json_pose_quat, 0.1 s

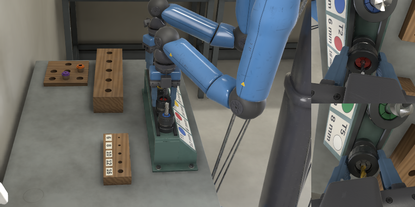R 357 -278 160, 0 0 -100, 77 64 0, 49. L 322 -25 159, 0 0 -100, 99 12 0, 49. Base. Camera 322 1205 947, 2 -84 -54, -100 -4 4
{"right": {"position": [0.357, -0.278, 0.160], "rotation": [0.000, -0.427, -0.904, 0.000], "gripper": 0.049}, "left": {"position": [0.322, -0.025, 0.159], "rotation": [0.002, 0.663, 0.749, -0.001], "gripper": 0.049}, "base": [0.000, 0.000, 0.000]}

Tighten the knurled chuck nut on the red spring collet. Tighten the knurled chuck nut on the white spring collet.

{"right": {"position": [0.357, -0.277, 0.160], "rotation": [0.000, -0.627, -0.779, 0.000], "gripper": 0.039}, "left": {"rotation": [0.002, 0.820, 0.572, -0.002], "gripper": 0.039}}
